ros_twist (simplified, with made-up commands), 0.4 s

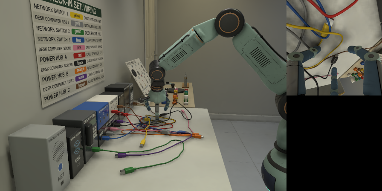R 499 -227 38, 5 -44 -89, 11 -89 45, 80, tips 0 -48 147, 41 24 146, -41 24 147. Base. Camera 354 903 381, 18 -96 -22, -98 -19 -1

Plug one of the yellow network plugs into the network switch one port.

twist: {linear: {x: 0.023, y: -0.043, z: 0.002}, angular: {x: -0.04, y: 0.00, z: 0.00}}
gripper: {position: 0.080}
thumb: {thumb_x: 0.000, thumb_y: 0.000, thumb_z: 0.000}
index: {index_x: 0.000, index_y: 0.000, index_z: 0.000}
middle: {middle_x: 0.000, middle_y: 0.000, middle_z: 0.000}
cmd_vel: {linear: {x: 0.000, y: 0.000}, angular: {z: 0.000}}
